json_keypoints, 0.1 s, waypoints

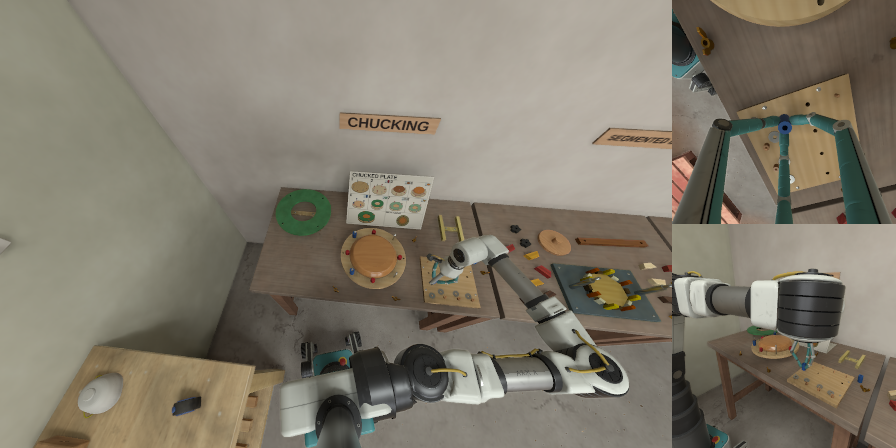R 315 -494 48, 0 0 -100, 42 -91 0, 15, tips 0 -13 198, 13 8 199, -12 7 199. Base. Head -10 58. Camera 86 -24 1005, 52 -9 -85, -17 -98 -1
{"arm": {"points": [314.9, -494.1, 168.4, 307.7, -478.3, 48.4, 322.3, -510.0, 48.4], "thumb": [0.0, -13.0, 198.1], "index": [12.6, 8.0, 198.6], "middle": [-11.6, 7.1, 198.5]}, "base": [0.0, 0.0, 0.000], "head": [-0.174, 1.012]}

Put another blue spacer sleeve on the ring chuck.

{"arm": {"points": [356.2, -470.6, 200.9, 353.9, -460.9, 80.9, 358.7, -480.3, 80.9], "thumb": [0.0, -0.5, 193.5], "index": [-5.0, -2.6, 191.2], "middle": [5.1, -2.7, 191.0]}, "base": [-0.5, 0.3, -0.001], "head": [-0.162, 1.014]}
